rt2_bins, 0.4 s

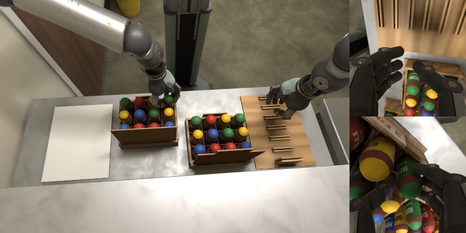R 419 -133 108, 10 18 -98, -70 72 6, 34, tips 0 -24 144, 23 16 145, 0 28 147, -23 17 145. L 500 230 171, -16 0 -99, 99 -2 -16, 15, tips 0 17 145, 23 -15 146, 0 -15 146, -23 -15 146. Base. Camera 767 -141 769, -39 4 -92, 8 100 1

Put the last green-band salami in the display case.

0 128 128 127 128 128 128 215 128 120 131 128 128 128 128 138 131 128 129 128 128 128 128 128 128 128 225 128 128 128 128 128 128 128 128 128 128 128 128 128 128 128
